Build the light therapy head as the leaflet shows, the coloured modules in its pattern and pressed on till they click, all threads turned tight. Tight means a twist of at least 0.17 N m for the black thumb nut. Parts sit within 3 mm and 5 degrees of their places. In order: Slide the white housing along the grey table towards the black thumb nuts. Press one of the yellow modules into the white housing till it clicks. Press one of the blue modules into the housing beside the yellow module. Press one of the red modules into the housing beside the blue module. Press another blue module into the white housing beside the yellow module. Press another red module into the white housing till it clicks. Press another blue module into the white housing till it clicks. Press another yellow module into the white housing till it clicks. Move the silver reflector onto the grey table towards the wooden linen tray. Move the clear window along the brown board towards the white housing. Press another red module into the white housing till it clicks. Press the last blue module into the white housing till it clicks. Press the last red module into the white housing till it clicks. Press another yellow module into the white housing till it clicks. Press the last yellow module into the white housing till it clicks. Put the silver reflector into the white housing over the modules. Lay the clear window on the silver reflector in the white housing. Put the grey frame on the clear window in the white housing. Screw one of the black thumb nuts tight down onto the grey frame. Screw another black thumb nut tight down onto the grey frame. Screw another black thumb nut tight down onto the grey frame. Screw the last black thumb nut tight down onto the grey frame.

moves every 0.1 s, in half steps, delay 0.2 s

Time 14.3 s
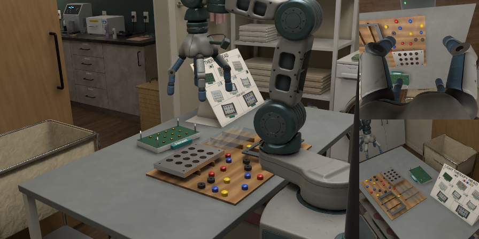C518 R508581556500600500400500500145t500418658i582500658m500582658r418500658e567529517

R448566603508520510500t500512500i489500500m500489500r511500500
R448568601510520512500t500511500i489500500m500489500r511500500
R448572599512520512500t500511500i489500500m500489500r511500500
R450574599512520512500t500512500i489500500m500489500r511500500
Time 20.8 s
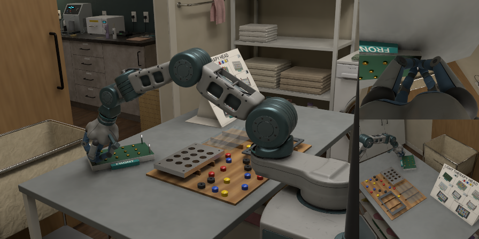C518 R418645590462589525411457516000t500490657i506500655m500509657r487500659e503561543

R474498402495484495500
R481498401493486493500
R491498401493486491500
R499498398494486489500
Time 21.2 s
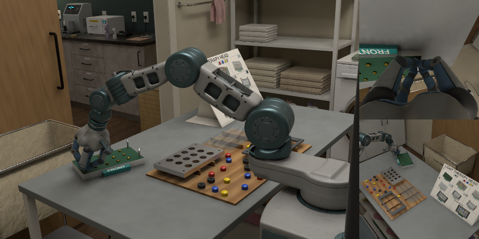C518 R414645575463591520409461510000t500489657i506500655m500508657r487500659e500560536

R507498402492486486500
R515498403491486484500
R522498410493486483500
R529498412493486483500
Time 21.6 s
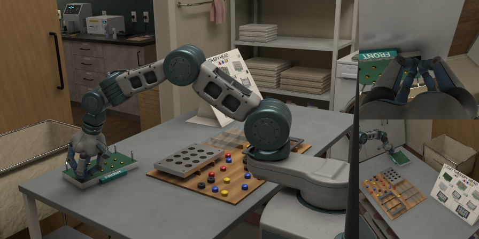C518 R415645559470594513405469504000t500489657i506500655m500508657r487500659e499557529

R535498415493488483500m500470477e506486475
R541498418491488480500
R544498422492486478500t500520487
R549498425492486478500
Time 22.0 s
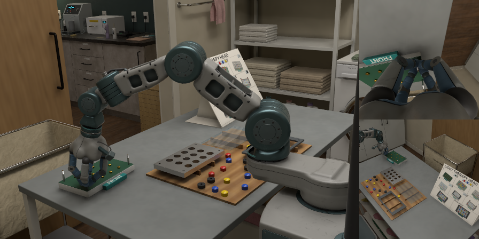C518 R422645544480598508402480498000t500491656i506500655m500509657r486500659e500554524

R555498430492486476500t500521486
R558498433494486477500
R562500436495486483500
R569500441495486491500
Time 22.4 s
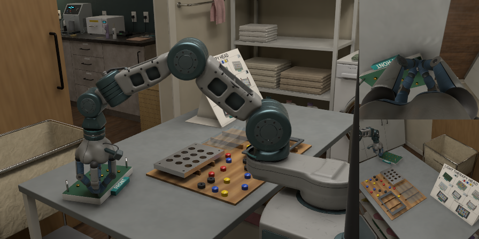C518 R432645533494600502401495491000t500491657i506500655m500508657r486500659e501551520

R576500446497486495500
R577500452499486496500t500521487
R581500457499486496500t500521486
R582500461499488496500
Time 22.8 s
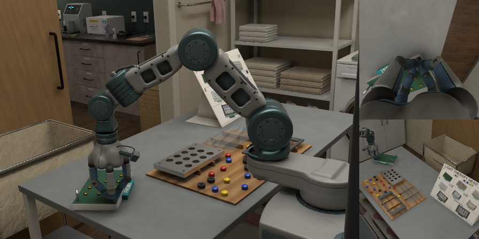C518 R445645523498600501402499482000t500491656i506500655m500509657r486500659e508545517

R585500466497488495500m500468476
R586500472497488495500
R589500479499486496500
R590500485499488496500
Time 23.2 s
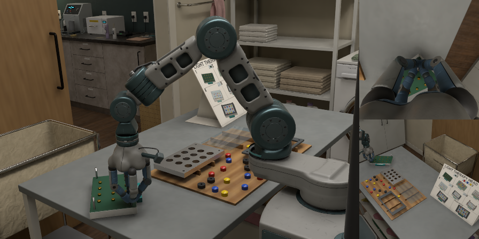C518 R459644517498600501404498474000t500492656i507500655m500510658r486500659e518538515

R593500492499488496500
R592500498499488496500
R585500503499490496500t500520487
R576500505499492496500m500469477
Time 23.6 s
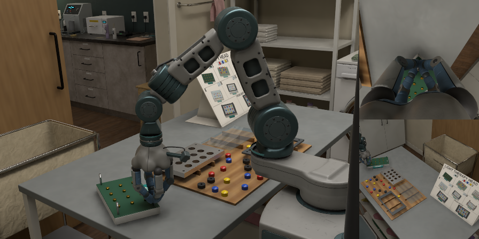C518 R475645516498600501406498465000t500492656i506500655m500509657r486500659e531533516

R564500507499494496500
R552500507499496496500
R526500502
R505500497r537500473
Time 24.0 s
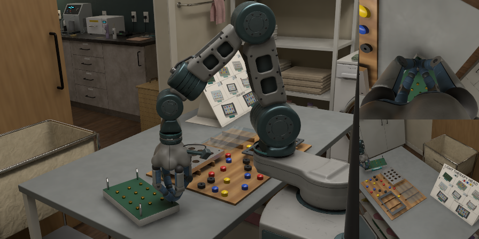C518 R487644517498600500409498460000t500491657i507500655m500509657r487500659e541530518

R497500493501500496500
hold
hold
Rt500516490i478500485m500477484r529500482
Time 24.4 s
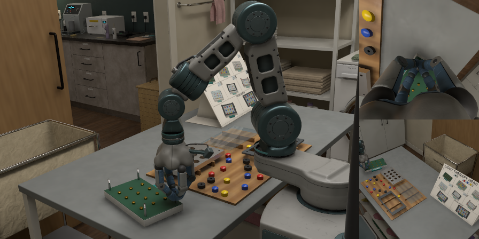C518 R488645517500600500409500460000t500491657i506500655m500508657r487500659e542530518

Rt500506497i493500496m500492495r510500495
Rt500499500i502500500m500501500r499500500
Rt500497500i504500500m500503500r497500499
Rt500496499i505500500m500505500r496500499
Rt500489500i513500501m500513500r489500498
Rt500490500i513500502r489500498
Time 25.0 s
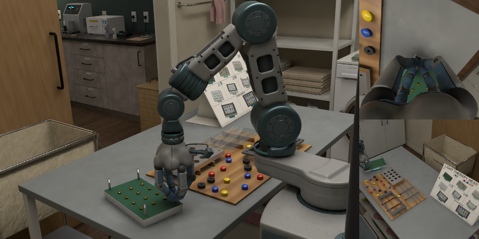C518 R488644517500600500409500459004t500488658i509500655m500511657r484500660e541530518

Ri511500502m500509500r494500499
Rt500497500r499500500
Rr502500500
R500496500500502500500t500498500i503500500m500502500r501500500
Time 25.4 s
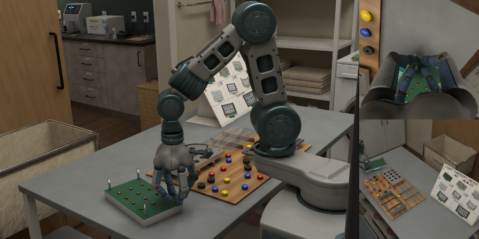C518 R488645517500600500409500459027t500477657i521500657m500523657r474500657e541530518

R500472500500510500500t500498500
R505448505500520500500r499500500
R535444530500526500500
R567454556500528500500
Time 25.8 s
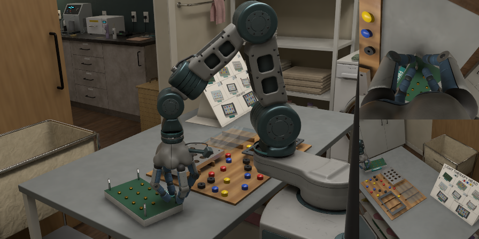C518 R488642517500600500408500462031t500475657i525500657m500525657r475500658e543530518

R589474574498528500500e598498529
R594492579498526498500e591500536
R585506572500526498500e573500535
R573512559500524498500e558498528
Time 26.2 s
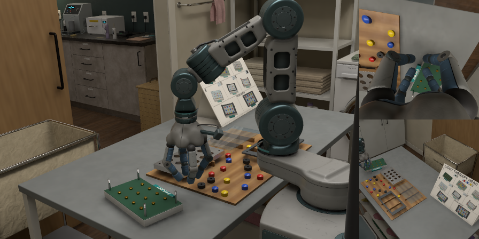C518 R500633526499600500402499481032t500474657i526500657m500526657r474500658e561529521

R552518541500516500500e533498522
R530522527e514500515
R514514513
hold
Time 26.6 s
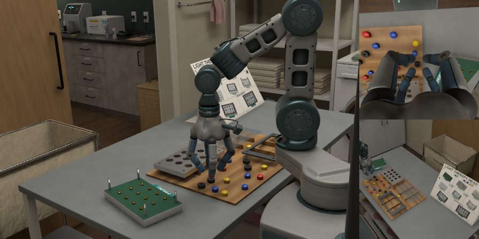C518 R515635539499600500400499497032t500474657i526500657m500526657r474500658e574529527

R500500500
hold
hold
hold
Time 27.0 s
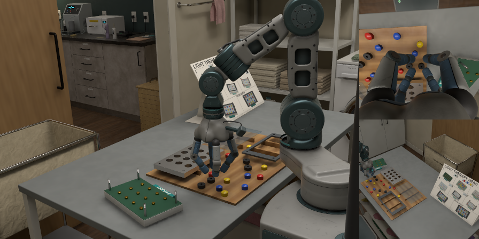C518 R517637541499600500400499497032t500474657i526500657m500526657r474500658e574529528

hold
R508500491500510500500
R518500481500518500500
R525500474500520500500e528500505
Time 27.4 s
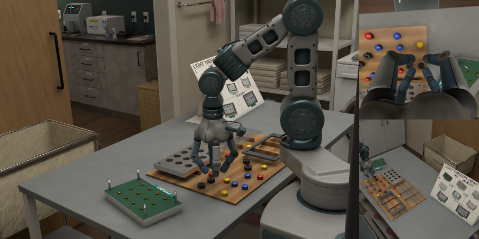C518 R517637541500600500400500497032t500474657i526500657m500526657r474500658e574529528

R525500474500520500500
R522500477
R513500482
R508500491498502498500
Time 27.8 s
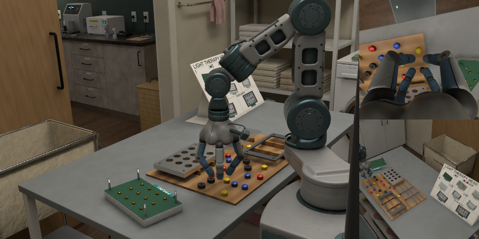C518 R522637536500600500401499511032t500474657i526500657m500526657r474500658e579529528

hold
R500500500500500500500
hold
hold
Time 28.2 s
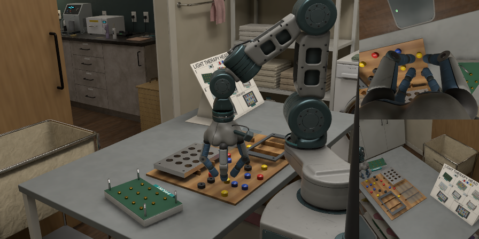C518 R524637534500600500401500513032t500474657i526500657m500526657r474500658e581529528

R500528500
R500556500e458504509
R500562500e454510510
R502552498e462512506
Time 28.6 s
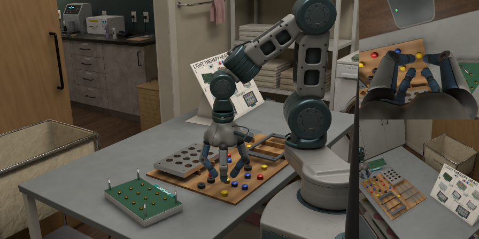C518 R523639534500600500401500513032t500474657i526500657m500526657r474500658e579529528

R500538498e473510503
R500526500e483506503
R502514500e490504500
R500508500e496504501
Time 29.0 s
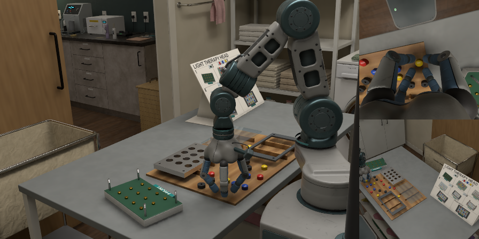C518 R523651534500600500401500513032t500474657i526500657m500526657r474500658e571531530

Re496504499
hold
R500506500m500501500
hold
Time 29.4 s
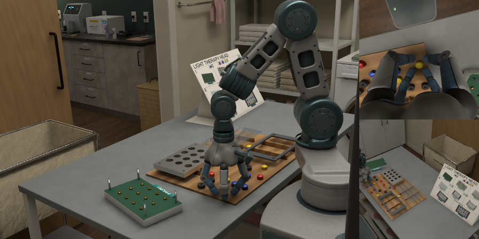C518 R524652534500600500401500513032t500474657i526500657m500525657r474500657e570531530

hold
R500502500i501500501
R500498500t500504500i496500500m500496500r505500500
hold
R500498500t500504500i495500500m500496500r505500500
Rt500504500i495500500m500496500r505500500
Rt500504500i495500500m500496500r505500500
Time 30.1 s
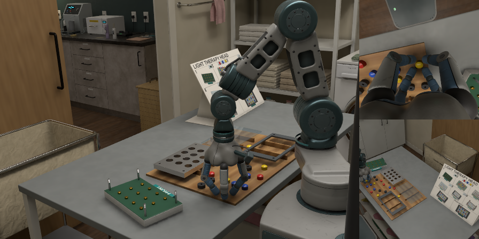C518 R524652534500600500401500513026t500478657i523500657m500523657r478500657e570531530

Rt500505500i495500500m500496500r505500500
Rt500505500i495500500m500496500r505500500
Rt500499500i500500499m500496500r500500499
Rt500503498i494500497m500495498r506500497
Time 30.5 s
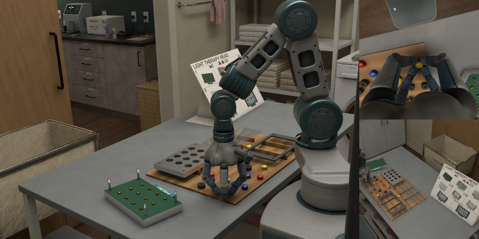C518 R524652534500600500401500513018t500482658i518500658m500519657r482500658e570531530

Rt500509495i485500492m500487493r515500492
Rt500515493i478500488m500480488r522500488
Rt500514492i477500487m500479487r523500487
R500496500m500480488
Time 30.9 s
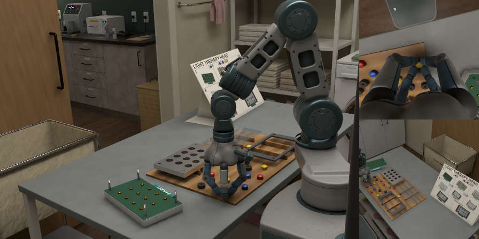C518 R524652534500600500401500513015t500483657i517500657m500517657r483500657e570531530

R498472500t500513493
R492448499
R462432495
R428430492
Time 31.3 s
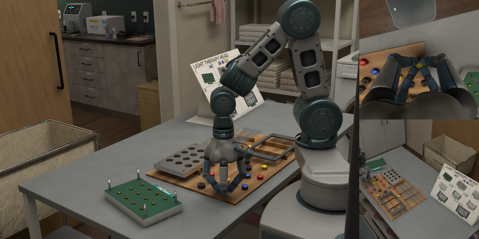C518 R523648534500600500401500513013t500484656i516500657m500516657r484500657e572531530

R399446487
R385466482
R379484483e401524499
R377494483
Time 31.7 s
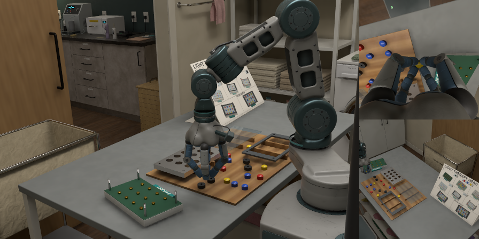C518 R508635532500600500401500513013t500484656i516500657m500516657r484500657e571530529

R381500483
R379502483
R393512484
R417522488
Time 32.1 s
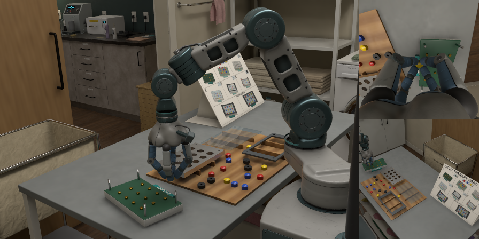C518 R482634528501600500401501513013t500484656i516500657m500516657r484500657e549536528

R450532493
R480536499
R498524502
hold
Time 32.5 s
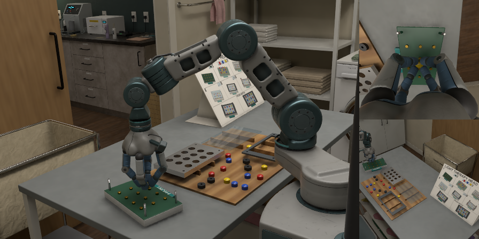C518 R467639526501600500401501513013t500484656i516500657m500516657r484500657e532542527

hold
hold
R498512500
R496524501
R496524501
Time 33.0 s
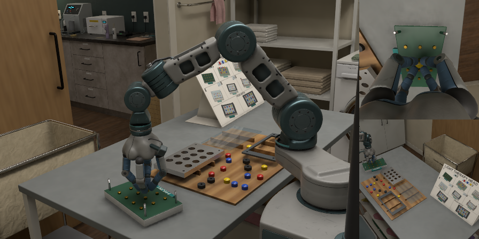C518 R467641526500600500401500513013t500484656i516500657m500516657r484500657e531543527

R498514502
R500510500
R502512500
R500514500
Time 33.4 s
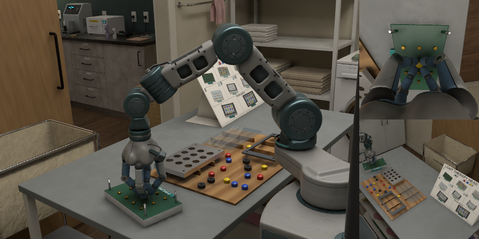C518 R466645526500600500401500513013t500484656i516500657m500516657r484500657e529544527

R500518500
R500524500
R500526500
R500522500
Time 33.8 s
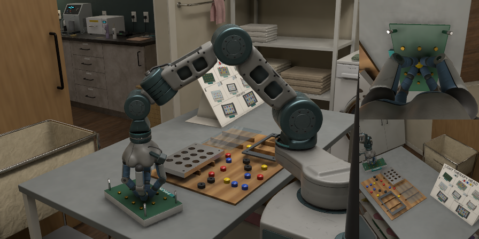C518 R466647526500600500401500513013t500484656i516500657m500516657r484500657e528545527

R500520500
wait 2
R500510500t500507497i489500495m500490495r511500495
R500498500t500499500i500500501m500499500r500500501
R500494500t500498500i502500500m500502500r498500500
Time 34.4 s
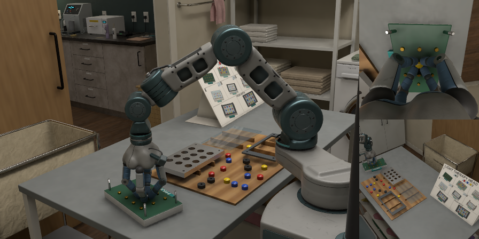C518 R466648526499600500401499513014t500484656i516500657m500517656r484500657e528545527

R500488500t500500499i500500499m500500499r500500499
R500466500t500499500i502500499m500502500r498500499
R506444501500498500500t500496500i505500500m500504500r495500500
R537438508500492500500t500493501i507500500m500506501r493500500
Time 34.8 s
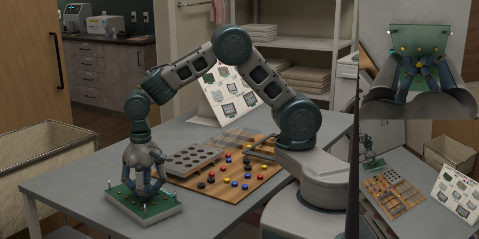C518 R466646526500600500401500513017t500483656i518500657m500518656r482500657e529545527

R574446517500484500500i506500500m500506500r494500500
R604466522500480500500t500496501m500504501
R616486524500480498500
R619498527498480498500
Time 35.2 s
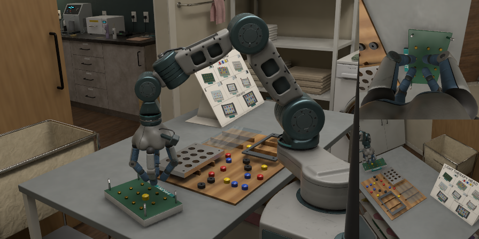C518 R477634529499600500400499505029t500476657i525500657m500524657r476500657e539538528

R623500527498480498500t500499500
R625500528500480498500
R623500525500478498500
R621502525500478498500
